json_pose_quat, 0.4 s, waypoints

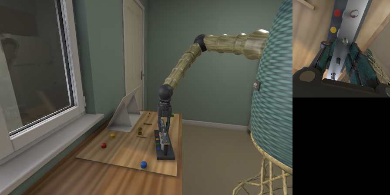R 563 -249 126, 0 0 -100, -91 -41 0, 32. Base. Camera 332 539 563, 39 -88 -28, -91 -41 1
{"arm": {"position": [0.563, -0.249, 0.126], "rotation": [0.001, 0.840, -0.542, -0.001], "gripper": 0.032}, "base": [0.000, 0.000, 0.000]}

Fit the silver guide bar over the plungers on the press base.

{"arm": {"position": [0.563, -0.248, 0.118], "rotation": [-0.004, 0.840, -0.542, -0.001], "gripper": 0.000}}
